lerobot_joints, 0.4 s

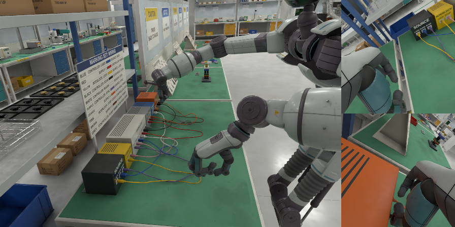R joints 100 44 -103 69 61 -92 129, 801 -493 51, -1 0 -100, -14 -99 0, 6, tips 24 39 133, 27 77 136, 8 54 93. L joints 120 103 -113 132 51 -56 50, 488 496 186, 0 1 -100, -99 -17 0, 10, tips 24 -37 133, 26 -80 135, 8 -54 93. Torso joints 509. Base. Camera 508 1110 675, 14 -90 -40, -99 -13 -5
{"right_j1.pos": 99.6, "right_j2.pos": 43.9, "right_j3.pos": -103.3, "right_j4.pos": 68.6, "right_j5.pos": 60.8, "right_j6.pos": -91.9, "right_j7.pos": 128.6, "right_grip.pos": 5, "right_thumb_x.pos": 24.3, "right_thumb_y.pos": 38.7, "right_thumb_z.pos": 132.8, "right_index_x.pos": 26.5, "right_index_y.pos": 76.7, "right_index_z.pos": 135.5, "right_middle_x.pos": 8.4, "right_middle_y.pos": 54.5, "right_middle_z.pos": 92.9, "left_j1.pos": 120.1, "left_j2.pos": 103.1, "left_j3.pos": -113.0, "left_j4.pos": 132.4, "left_j5.pos": 51.4, "left_j6.pos": -56.4, "left_j7.pos": 50.4, "left_grip.pos": 8, "left_thumb_x.pos": 24.4, "left_thumb_y.pos": -36.6, "left_thumb_z.pos": 133.0, "left_index_x.pos": 26.0, "left_index_y.pos": -79.6, "left_index_z.pos": 135.1, "left_middle_x.pos": 8.1, "left_middle_y.pos": -54.2, "left_middle_z.pos": 92.7, "t1.pos": 508.9, "forward.pos": 0.0, "left.pos": 0.0, "turn_left.pos": 0.0}

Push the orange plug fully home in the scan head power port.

{"right_j1.pos": 98.6, "right_j2.pos": 42.9, "right_j3.pos": -103.2, "right_j4.pos": 66.6, "right_j5.pos": 60.4, "right_j6.pos": -90.9, "right_j7.pos": 128.3, "right_grip.pos": 5, "right_thumb_x.pos": 24.2, "right_thumb_y.pos": 38.1, "right_thumb_z.pos": 132.6, "right_index_x.pos": 26.4, "right_index_y.pos": 76.9, "right_index_z.pos": 135.6, "right_middle_x.pos": 8.1, "right_middle_y.pos": 54.5, "right_middle_z.pos": 93.4, "left_j1.pos": 120.1, "left_j2.pos": 102.9, "left_j3.pos": -113.1, "left_j4.pos": 132.2, "left_j5.pos": 51.4, "left_j6.pos": -56.4, "left_j7.pos": 50.5, "left_grip.pos": 8, "left_thumb_x.pos": 24.5, "left_thumb_y.pos": -36.6, "left_thumb_z.pos": 132.9, "left_index_x.pos": 26.2, "left_index_y.pos": -80.0, "left_index_z.pos": 135.7, "left_middle_x.pos": 8.0, "left_middle_y.pos": -54.1, "left_middle_z.pos": 92.7, "t1.pos": 508.9, "forward.pos": -0.2, "left.pos": 0.0, "turn_left.pos": 0.0}
